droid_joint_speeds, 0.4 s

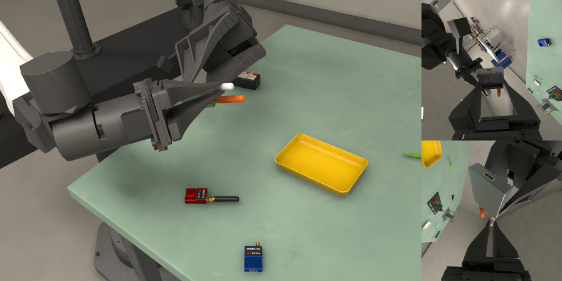R joints 7 42 83 -45 36 72, 609 -70 271, 47 88 10, -42 13 90, 8. L joints 29 29 94 -21 78 55, 556 -61 238, 73 -65 -19, 24 51 -82, 45. Camera 957 -336 566, -61 44 -66, 64 76 -9

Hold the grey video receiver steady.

[0.08, -0.41, 0.04, 1.13, 0.39, -1.04, 1.00, 0.00, 0.00, 0.00, 0.00, -0.02, -0.01, 0.53]
